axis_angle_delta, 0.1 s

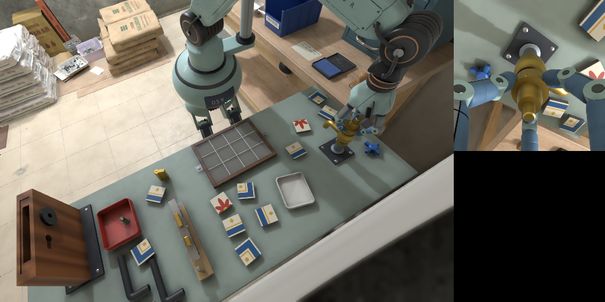R 540 215 134, -1 0 -100, -99 -16 1, 31, tips 0 -23 146, 22 11 146, -20 12 145. Base. Camera 757 -217 642, -51 15 -85, 41 91 -9

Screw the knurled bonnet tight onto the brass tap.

position: 0.0 0.0 -0.3; rotation: -0.96 0.21 0.20 0.1; gripper: 1.6; thumb: 0.0 1.8 -0.8; index: -2.3 -1.2 -1.3; middle: 2.0 -1.2 -1.1
base: 0.0 0.0 0.0
